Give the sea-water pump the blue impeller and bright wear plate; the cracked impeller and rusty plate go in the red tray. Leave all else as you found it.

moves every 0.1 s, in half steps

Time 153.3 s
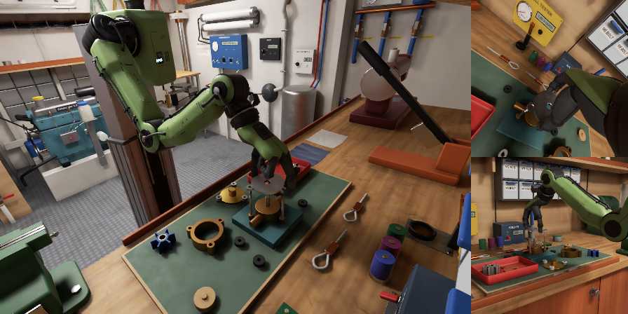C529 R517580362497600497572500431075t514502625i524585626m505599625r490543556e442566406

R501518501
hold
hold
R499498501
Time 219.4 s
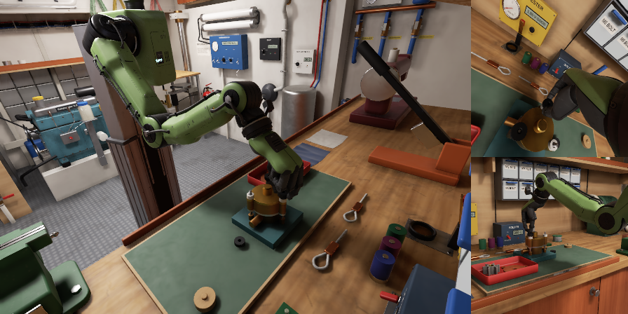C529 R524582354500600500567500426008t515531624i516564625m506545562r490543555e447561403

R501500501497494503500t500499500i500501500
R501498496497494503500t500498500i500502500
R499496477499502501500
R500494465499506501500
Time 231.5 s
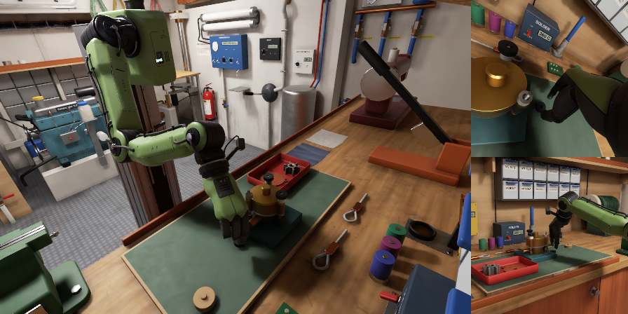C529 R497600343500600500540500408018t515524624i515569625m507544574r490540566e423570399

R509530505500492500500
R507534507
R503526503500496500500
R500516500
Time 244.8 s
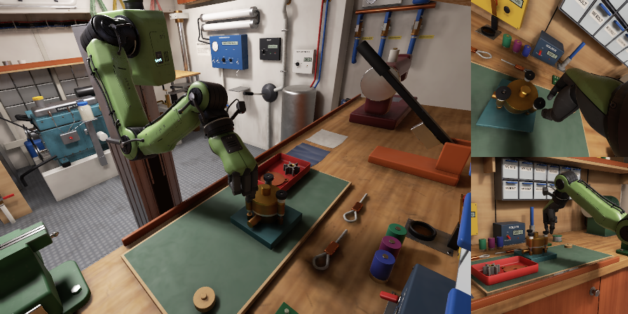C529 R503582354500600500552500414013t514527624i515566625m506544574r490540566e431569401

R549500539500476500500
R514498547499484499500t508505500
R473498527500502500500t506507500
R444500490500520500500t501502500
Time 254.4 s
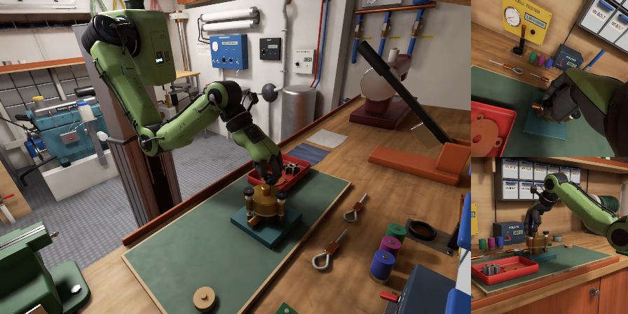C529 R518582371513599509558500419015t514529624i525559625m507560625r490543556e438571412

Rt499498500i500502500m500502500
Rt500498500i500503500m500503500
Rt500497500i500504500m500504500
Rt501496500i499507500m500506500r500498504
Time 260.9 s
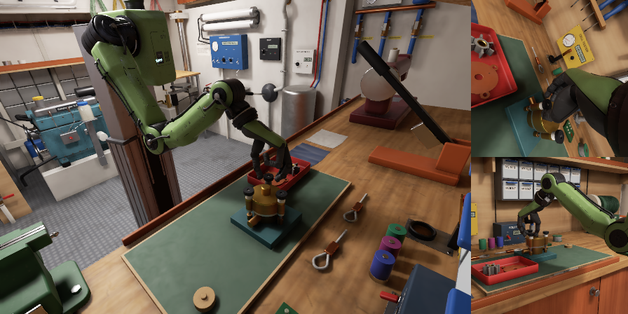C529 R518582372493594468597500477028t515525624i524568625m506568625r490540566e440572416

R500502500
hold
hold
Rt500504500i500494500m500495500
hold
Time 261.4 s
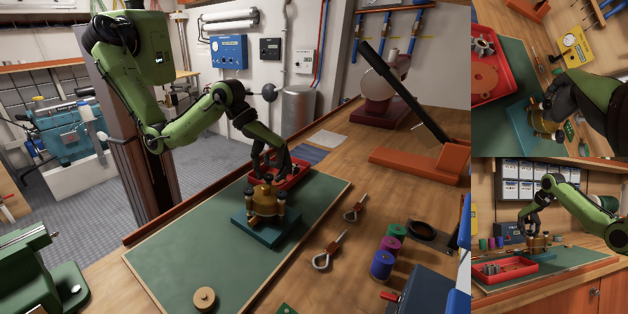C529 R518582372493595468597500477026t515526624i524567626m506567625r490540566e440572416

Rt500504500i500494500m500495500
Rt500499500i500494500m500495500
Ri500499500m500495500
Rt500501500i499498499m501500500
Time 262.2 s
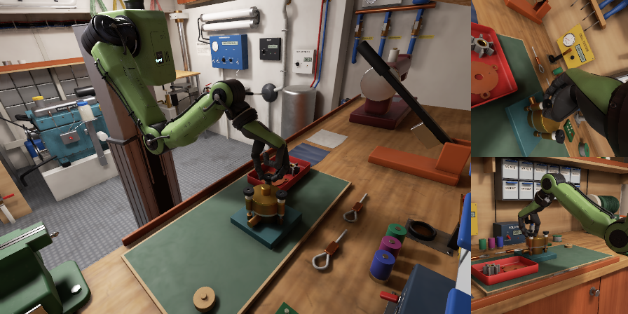C529 R518583372493595468597500477016t514529624i524560625m506560625r490540563e440572416

R501498499506508500500r500500497
R501498499515522495500
R501498496524534492500m500490496r500500497
R500496494525540490500t506528489i498486495m500489495
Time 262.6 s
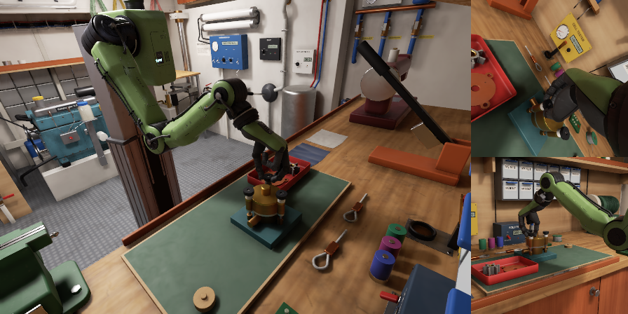C529 R518583372492598481592500461016t512529624i523560625m505560624r490540559e441571415

R498496493524540489500t508531487i498485494m500487494r500501497
R497498494523542486500t509535485i497484493m500485493
R497498494520542483500
R497498494520540483500t508533486i497484493r500501499
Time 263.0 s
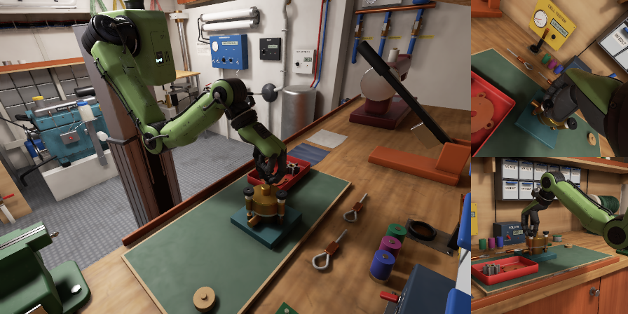C529 R518583372498600497579500438014t511530624i523559625m506560624r490541557e441570413

R497498494519540482500t510533486
R496498496519540479500
R496498496513530482500t512533486i496485494r500501499
R497498497507516493500
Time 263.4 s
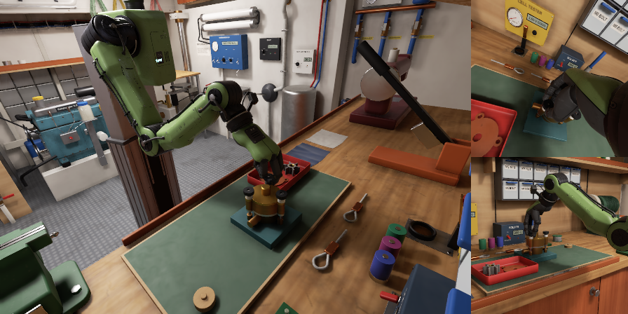C529 R518582371513599509559499419013t509531623i525558625m506561624r490543556e438572412

Rt514533486m499484493
hold
Rt516533485m500484492
Rt508517495i497492497m501492497
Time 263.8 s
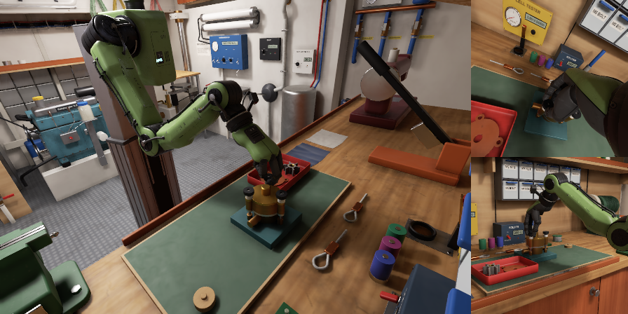C529 R518582371513599509558500419013t509531623i525558625m506561625r490543556e438571412

R501500499t499500500i500499500m500499500
Rt499499500i500501500m499501500
Rt500498500i500503500m499503500
Rt501497500i500504500m500504500
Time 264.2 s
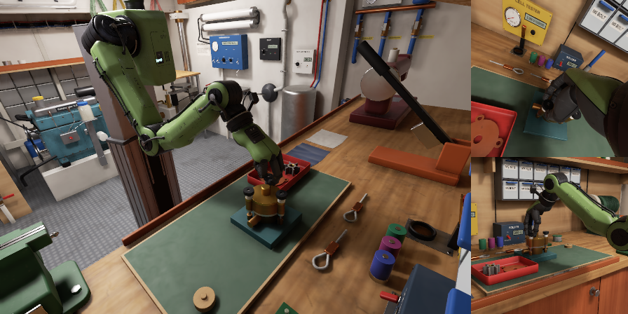C529 R518582371513599509558500419019t508528624i525561625m505563625r490543556e438571412

Rt503495500i500508500m500506500r500499503
Rt505496500i499507500m501504500r500498506
Rt505499500r500497506
Rt504501501r500499506
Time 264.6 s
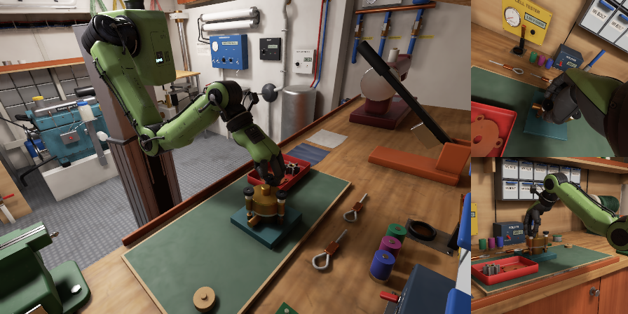C529 R518582371513599509558500419029t513524624i525568625m506568625r490540562e438571412

Rr500500504
R501500501495490506500i499500500r500500503
R503498503487472515500
R504498504478456521500t501500500r500500501
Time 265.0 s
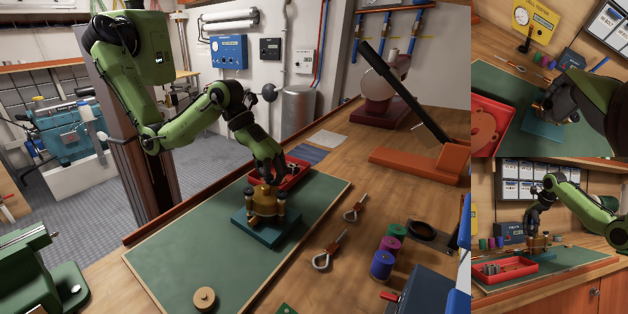C529 R518582371505600504568500427028t514525625i524568625m506568625r490540565e439571412

R504500504474450522500m500501500
R503500506473450521500
R503500508473450518500
R503500508470450516500
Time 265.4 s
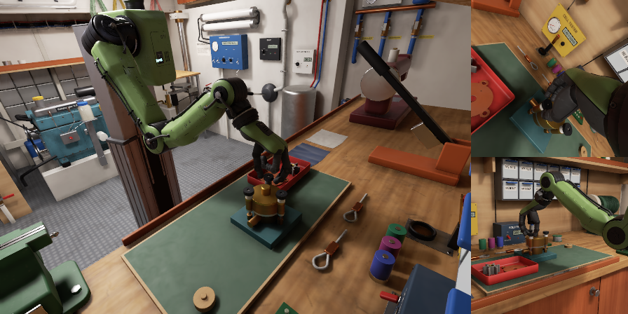C529 R518582371493598484590499457028t515525625i524568625m506569625r490540566e441570413

R500502508469450513500
R500502506475462510500
R500500503487482505500
hold
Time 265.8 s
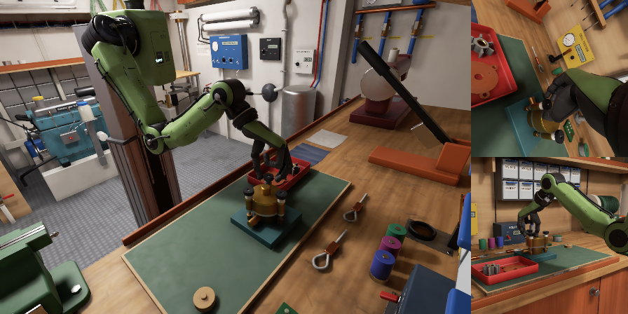C529 R518582372493595468597500477028t515525625i524568625m506569625r490540566e440572416

hold
Rt500505500i500496500m500496500
Rt500506500i500495500
Ri500495500m500496500
Rt500500499i500495500m500496500
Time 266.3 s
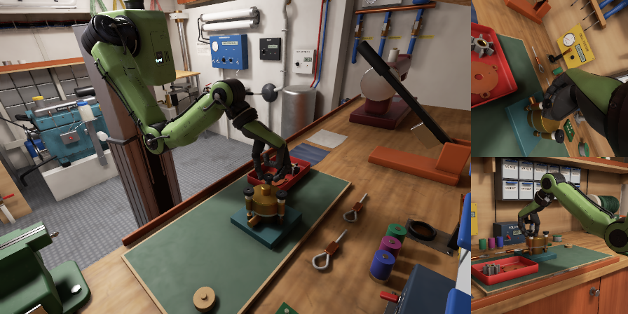C529 R518582372493595468597500477021t515528625i524563626m506564625r490540566e440572416

Ri500495500m500496500
Ri500500499m500496500
Ri500501499m500495500
R499500501i500501500m500495500
Rt501507499i499496500m500498499
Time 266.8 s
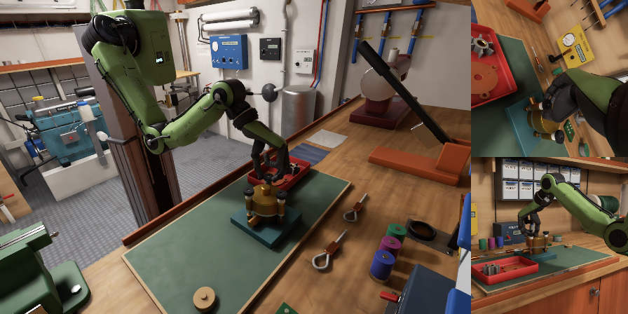C529 R518582372493595468597500477020t515526624i524563625m506560626r490540566e440572416

Rt502519495i499490497m499493495r500500498
Rt503529490i498485495m499487493r500500497
Rr500500497
Rt503524492i498488496m500489495r500500497
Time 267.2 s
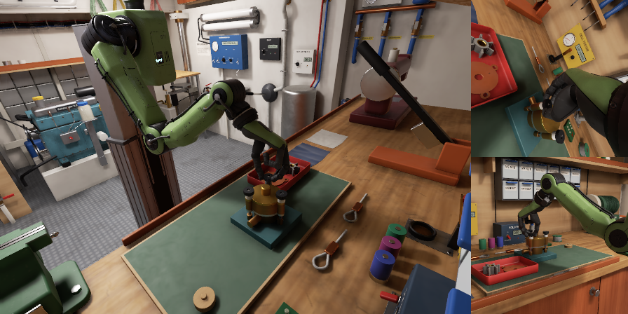C529 R518583372493595469597500477016t514529624i524560625m506560625r490540563e440572416

R501498501504504498500r500500497
R501498501507510498500r500500497
R500500500510514498500t504526490m499488494r500500497
R500498500508514497500t505529488i497487495m499486493r500501497
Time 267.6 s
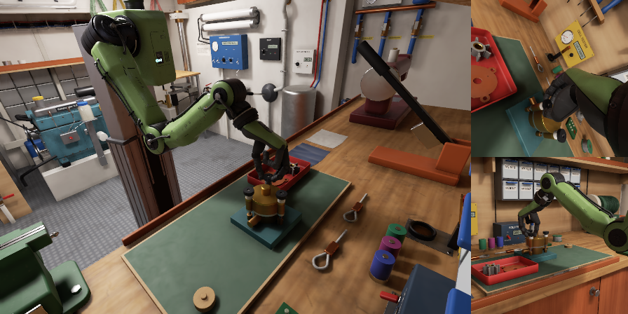C529 R518583372492596473596500471016t513529624i525560625m506560625r490540559e441571415

R500498500508514497500t506532486i496485494m499485492
R500498500508514497500t507533485i496484493m499484491r500501498
R500498500508514497500r500501499
R500498500510516495500t509533486r500501499
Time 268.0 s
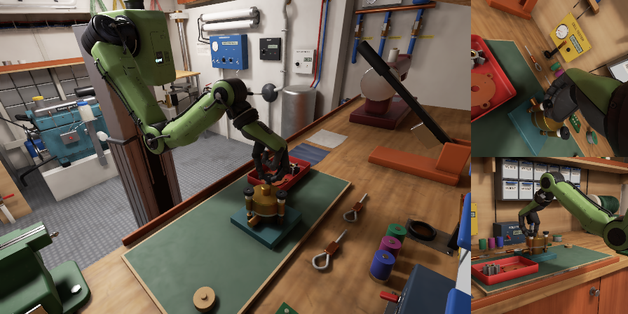C529 R518583372492598480593500463015t511530624i523560625m506560624r490542556e441571415

R500498500510516495500
R499498499508516497500
R499498499508516497500
R499498499510516495500t511533485m499483492r500501500
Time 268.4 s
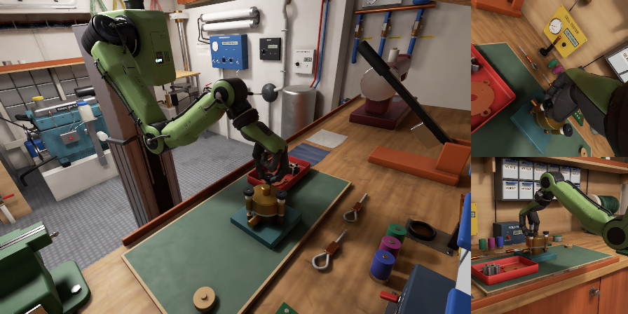C529 R518583372494599487588500453015t510530624i523559625m506560624r490542556e441570414

R499498499510516495500
R499498499507514495500
R501498499506510497500t512533485m502486493
hold
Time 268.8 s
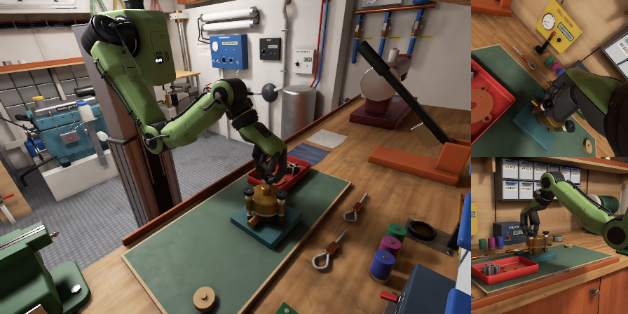C529 R518583371495600493584500445014t510531623i523560625m505559624r490543556e441570413

R501498501
hold
hold
R505498507503506497500t512533485i497483493m498485493
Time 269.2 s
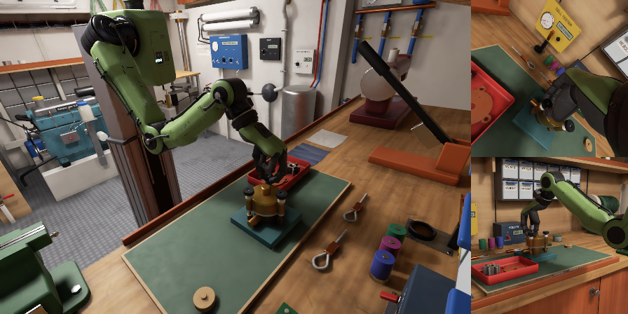C529 R518583371495600493583500444014t512530623i523560625m507559624r490543556e441570413

R505498507508512494500
R505498507510516492500
R506498505508516494500
R504498504508516494500t514533485
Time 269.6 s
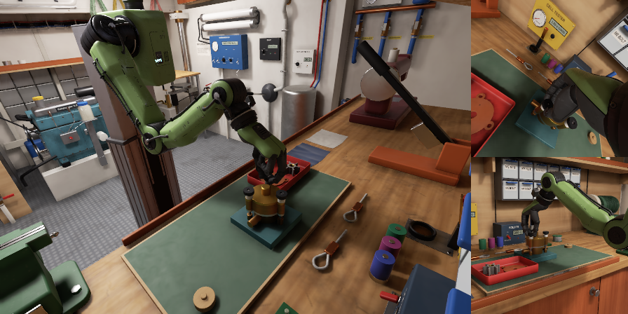C529 R518583371499600499577500436015t513530624i523560625m506560624r490543556e441570413

R504498504507516493500
R503498503507516493500
R503498503507516493500
R503498503507516493500
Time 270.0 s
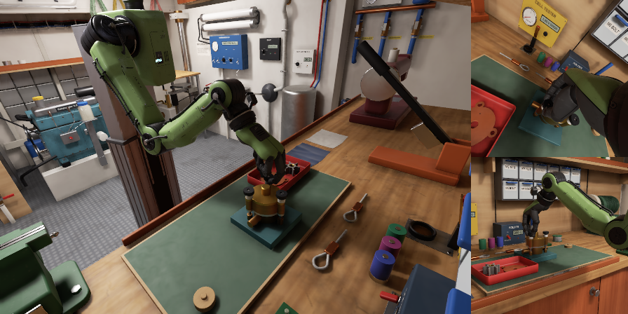C529 R518583371504600504570500428015t515530624i523559625m506560624r490543556e440571412

R503498503507516493500
R503498503507514493500
R503498503507514493500
R503500503507516490500
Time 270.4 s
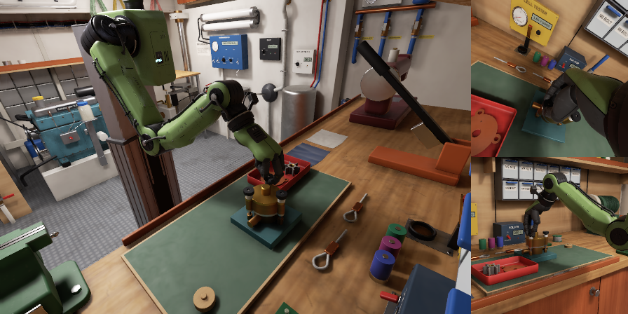C529 R518583371510599508563500422015t515530624i523559625m506560624r490543556e439571412

R503500503505514491500
R503498503504510496500
hold
R506498503501502499500
hold
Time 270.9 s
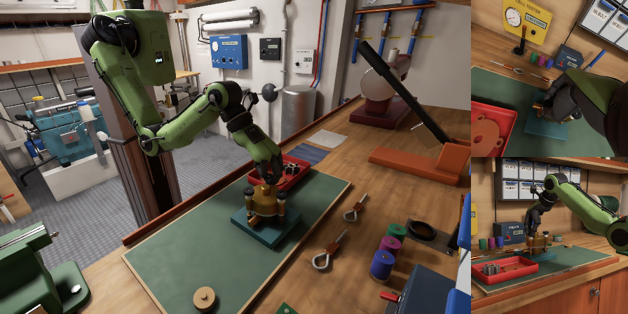C529 R518583371513599510559500419015t515530624i523559625m506560624r490543556e438571412

R501500501500500500500
hold
hold
hold
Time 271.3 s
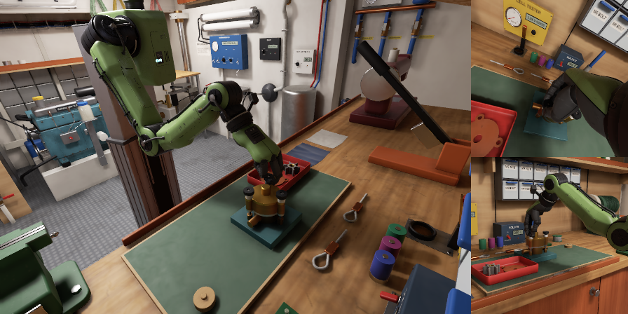C529 R518583371513599509559500419015t515530624i523559625m506560624r490543556e438571412

Rt508529488i498487495m499486494
Rt503513496i499495498m499494497
Rt500499500i500501500m500501500
R503500503t500498500i500502500m500502500
Rt501497500i500503500m501503500
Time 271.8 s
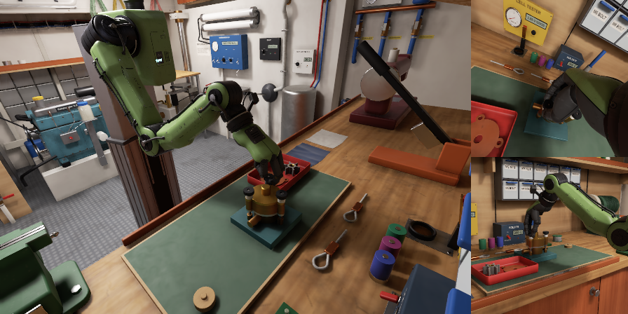C529 R518583371513599509559500419020t514527624i523561625m506562624r490543556e438571412

Rt501497500i500504500m501503500
Rt501497500i500505500m500505500r500498504
Rt500499500i500504500m500505501r500499505
Ri500503500r500499505
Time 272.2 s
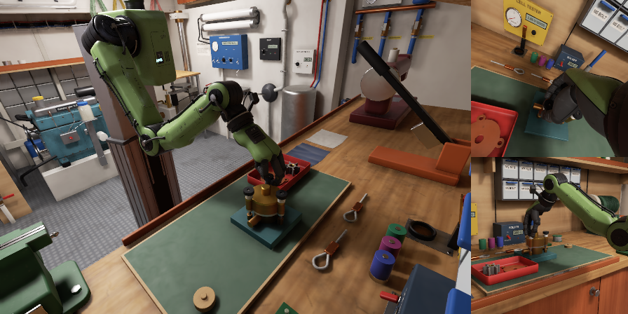C529 R518583372513599510559500419028t515525624i523567625m507568625r490542560e438571412

R500498500493486507500m500501501r500499505
R500498500484468518500r500499504
R501498501477456522500r500499503
R503500503474450522500
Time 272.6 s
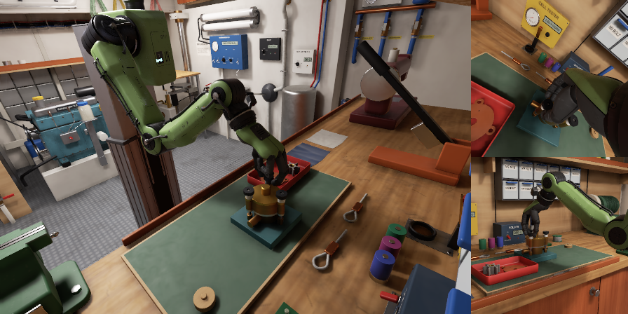C529 R518582371500600499576499435028t515525624i523568625m507568625r490541565e440571412

R503500506473448521500
R505500507471448517500r500500501
R503500508470450516500i501501501
R500502508469452513500
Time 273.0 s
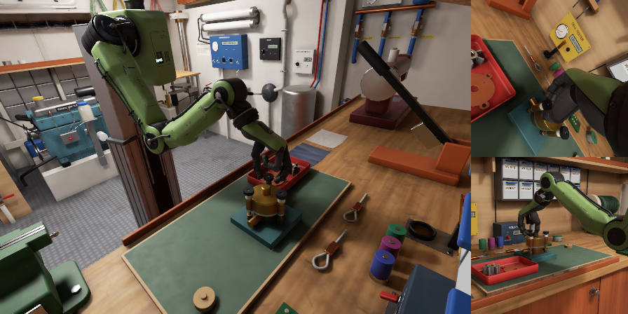C529 R518582372492597476595500467029t515525624i524569626m507568625r490540566e441571414

R500502506478468507500
R500500503490486502500
hold
hold
Rt500501501i500496500m500497500
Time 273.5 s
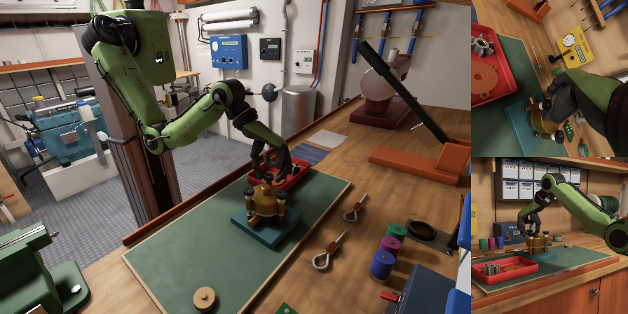C529 R518582372493594468597499477029t515525624i524569626m507568625r490540566e440572416

Rt500503501i500493500m500494500
Rt500504501i500493500
Rt500506500i500493500m500494500
Rt500501500i500493500m500494500
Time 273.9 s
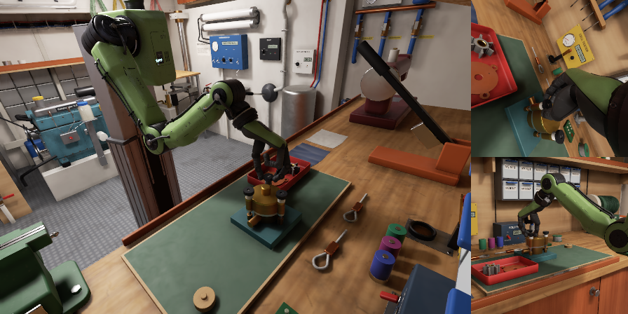C529 R518582372493595468597499477019t515528625i524562626m507562626r490540566e440572416

Ri499498499m500494499
Rt501514496i498492497m499495497r500500499
Rt503529490i497487495m499490495r500500497
Rt503534487i497484494m499488494
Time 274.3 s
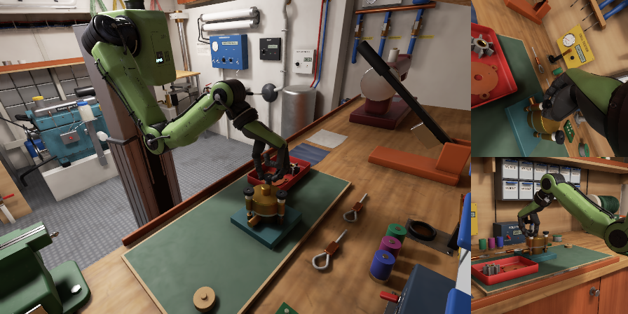C529 R518583372493595468597500477016t515529625i524560626m506559625r490540565e440572416

R500500500503504500500t503528490i497486495m500490495r500500497
R501500501507510498500i497485494m500489494r500500497
R500498500510512498500r500500497
R500498500510514498500t504529489m499488494r500500497
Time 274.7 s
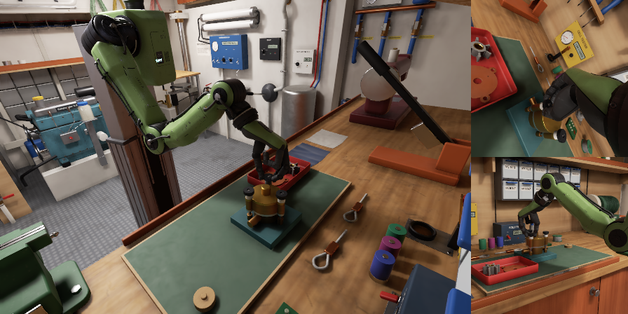C529 R518583372493596472596499473015t514529625i524559626m507560625r490540561e441572415

R500498500510514498500t505533486i497483493m499486493r500501497
R500498500508514497500
R499498499508514497500t507536484i497482492m499484492r500501498
R499498499508514497500t508537483r500501498
